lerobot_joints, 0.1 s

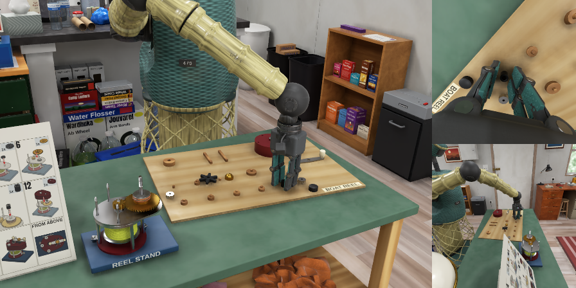R joints 112 -10 52 81 -56 -57 115, 699 278 32, -1 0 -100, -67 -74 0, 28. Torso joints 552. Camera 1755 49 631, -91 3 -42, 3 100 2
{"j1.pos": 112.2, "j2.pos": -9.6, "j3.pos": 52.3, "j4.pos": 81.1, "j5.pos": -55.9, "j6.pos": -56.5, "j7.pos": 114.9, "grip.pos": 25, "t1.pos": 551.9}

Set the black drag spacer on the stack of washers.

{"j1.pos": 112.2, "j2.pos": -9.6, "j3.pos": 52.2, "j4.pos": 81.2, "j5.pos": -55.9, "j6.pos": -56.5, "j7.pos": 114.9, "grip.pos": 0, "t1.pos": 551.9}
